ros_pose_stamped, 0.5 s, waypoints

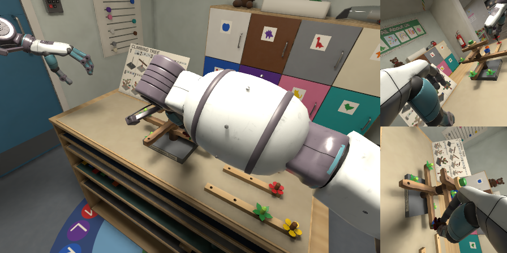R 714 -52 211, 32 -39 -86, 76 65 0, 0, tips 22 44 152, 24 72 154, 9 55 79. L 747 487 243, 30 -29 -91, -66 62 -42, 74, tips 22 -11 153, 34 -105 155, 9 -105 155. Base. Camera 277 -255 572, 73 34 -59, 46 -88 7
right_pose: {position: {x: 0.7140, y: -0.0516, z: 0.2115}, orientation: {x: 0.406, y: 0.876, z: -0.112, w: 0.235}}
right_gripper: {position: 0.0000}
right_thumb: {thumb_x: 0.0216, thumb_y: 0.0440, thumb_z: 0.1525}
right_index: {index_x: 0.0242, index_y: 0.0716, index_z: 0.1543}
right_middle: {middle_x: 0.0090, middle_y: 0.0551, middle_z: 0.0788}
left_pose: {position: {x: 0.7465, y: 0.4873, z: 0.2431}, orientation: {x: -0.388, y: 0.897, z: -0.196, w: 0.085}}
left_gripper: {position: 0.0737}
left_thumb: {thumb_x: 0.0215, thumb_y: -0.0109, thumb_z: 0.1531}
left_index: {index_x: 0.0338, index_y: -0.1046, index_z: 0.1545}
left_middle: {middle_x: 0.0088, middle_y: -0.1054, middle_z: 0.1546}
base: {forward: 0.0000, left: 0.0000, turn_left: 0.000}

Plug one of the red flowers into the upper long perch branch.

right_pose: {position: {x: 0.6794, y: 0.0578, z: 0.2403}, orientation: {x: 0.343, y: 0.903, z: -0.094, w: 0.241}}
right_thumb: {thumb_x: 0.0225, thumb_y: 0.0512, thumb_z: 0.1505}
right_index: {index_x: 0.0251, index_y: 0.0645, index_z: 0.1521}
right_middle: {middle_x: 0.0090, middle_y: 0.0542, middle_z: 0.0791}
left_pose: {position: {x: 0.7470, y: 0.4880, z: 0.2432}, orientation: {x: -0.389, y: 0.896, z: -0.197, w: 0.082}}
left_thumb: {thumb_x: 0.0214, thumb_y: -0.0112, thumb_z: 0.1531}
left_middle: {middle_x: 0.0095, middle_y: -0.1042, middle_z: 0.1547}
base: {forward: 0.0005, left: -0.0002, turn_left: 0.000}
